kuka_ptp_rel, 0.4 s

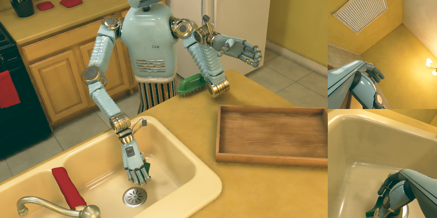R joints 74 19 -67 50 71 -50 32, 646 74 95, -41 13 -90, 87 34 -35, 67, tips 16 41 128, 25 124 128, 6 127 127, -12 129 122, -28 124 106. L joints 36 34 29 144 -11 -100 105, 460 441 561, 100 -9 4, -9 -99 5, 108, tips 16 -23 126, 25 -155 127, 7 -155 127, -11 -156 122, -28 -156 103. Torso joints 386. Camera 1563 432 1227, -75 -20 -63, -18 98 -9

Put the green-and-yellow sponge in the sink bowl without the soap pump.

R: PTP_REL {A1 -2.02, A2 -4.34, A3 0.45, A4 -8.05, A5 0.24, A6 3.31, A7 -5.06}
R: GRIP(64.9)
